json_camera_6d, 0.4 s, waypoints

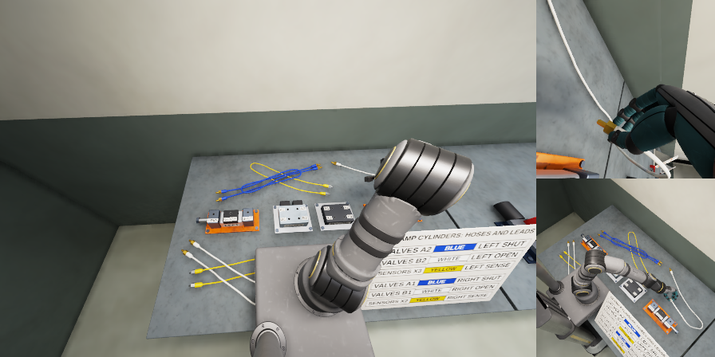R 493 -1 694, 52 61 60, 37 -79 48, 7, tips 15 28 104, 20 48 106, 4 48 105. Base. Camera 1543, 0 -59 -81
{"arm": {"position": [0.493, -0.001, 0.694], "rotation": [-0.767, 0.028, 0.641, 0.372, -0.795, 0.480], "gripper": 0.007, "thumb": [0.015, 0.028, 0.104], "index": [0.020, 0.048, 0.106], "middle": [0.004, 0.048, 0.105]}, "base": [0.000, 0.000, 0.000]}

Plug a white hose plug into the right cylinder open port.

{"arm": {"position": [0.566, 0.057, 0.669], "rotation": [-0.461, 0.314, 0.830, 0.444, -0.729, 0.522], "gripper": 0.000, "thumb": [0.017, 0.050, 0.095], "index": [0.018, 0.036, 0.101], "middle": [0.004, 0.039, 0.100]}, "base": [0.000, 0.000, 0.000]}
